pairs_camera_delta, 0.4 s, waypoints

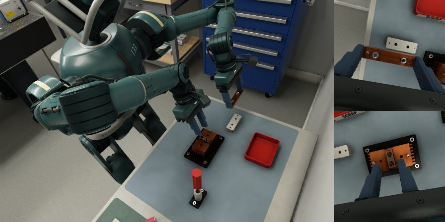R 111 55 748, 42 75 51, -57 65 -49, 29. L 243 -52 817, 37 75 54, -57 65 -50, 85. Base. Camera 704, -13 -67 -73

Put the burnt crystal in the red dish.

R: position x=+14 y=+32 z=+24 rotation rx=+0.0 ry=-0.3 rz=-0.4 | L: position x=+0 y=+0 z=+0 grip=-39 | base forward=+0 left=+0 turn_left=+0.0
